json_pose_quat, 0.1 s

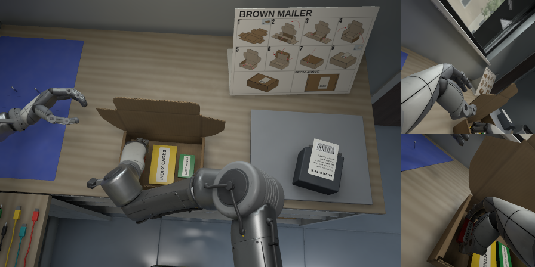R 614 98 901, 0 0 -100, 100 -1 0, 59, tips 12 13 134, 25 87 135, 7 88 135, -11 88 131. L 715 248 1051, -16 -98 -14, -99 16 0, 42, tips 14 -22 134, 25 -80 135, 6 -80 135, -11 -80 131. Base. Camera 378 -117 1882, 33 2 -94, 6 -100 0
{"right": {"position": [0.614, 0.098, 0.901], "rotation": [0.000, -0.711, -0.703, -0.002], "gripper": 0.059, "thumb": [0.012, 0.013, 0.134], "index": [0.025, 0.087, 0.135], "middle": [0.007, 0.088, 0.135], "ring": [-0.011, 0.088, 0.131]}, "left": {"position": [0.715, 0.248, 1.051], "rotation": [0.500, 0.490, -0.575, 0.424], "gripper": 0.042, "thumb": [0.014, -0.022, 0.134], "index": [0.025, -0.080, 0.135], "middle": [0.006, -0.080, 0.135], "ring": [-0.011, -0.080, 0.131]}, "base": [0.000, 0.000, 0.000]}

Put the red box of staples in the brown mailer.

{"right": {"position": [0.614, 0.098, 0.893], "gripper": 0.044, "thumb": [0.012, 0.036, 0.131], "index": [0.024, 0.074, 0.133], "middle": [0.007, 0.080, 0.134], "ring": [-0.010, 0.084, 0.131]}, "left": {"rotation": [0.499, 0.490, -0.575, 0.423], "ring": [-0.011, -0.081, 0.131]}}
